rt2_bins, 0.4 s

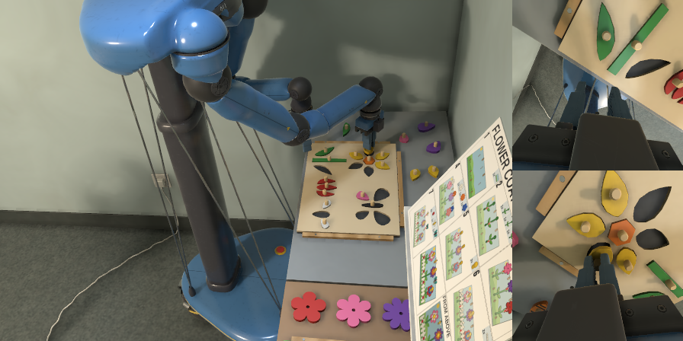R 432 207 46, -1 0 -100, -54 -84 0, 11. L 222 160 73, 0 0 -100, 46 -89 0, 35. Base. Camera 497 -1203 1185, -24 72 -65, 97 21 -13

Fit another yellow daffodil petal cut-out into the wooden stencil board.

0 130 128 122 128 128 128 255 128 128 128 128 128 128 161 128 128 128
